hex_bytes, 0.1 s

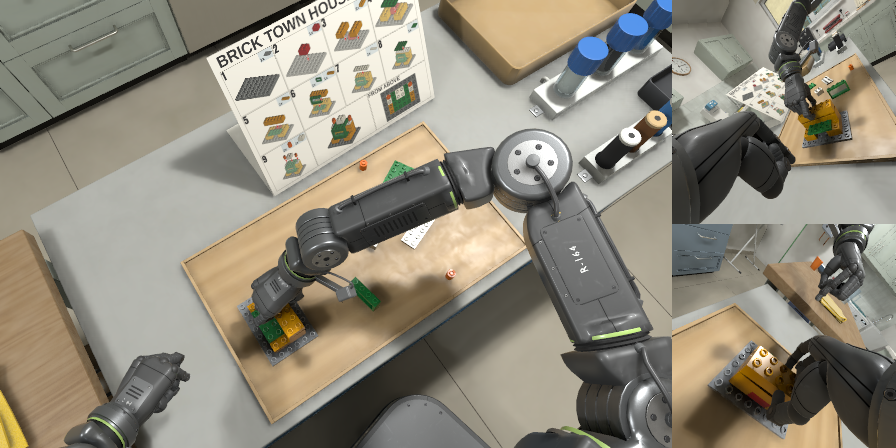R -89 822 173, 0 100 -1, -83 0 -55, 17, tips 13 19 91, 15 58 92, 5 37 53, -8 36 47, -18 35 43. L -223 757 61, 20 95 25, -37 31 -87, 0, tips 17 -36 68, 15 -37 103, 5 -37 62, -8 -34 55, -19 -32 50. Base. Camera 1733, 1 93 38, 100 -1 0

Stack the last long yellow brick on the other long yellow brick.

7FE8027F47F280180EFBF800800800800800800800800800800800800800800800800800800800800800FFF800800800800800800800800800800800800800800800800800800
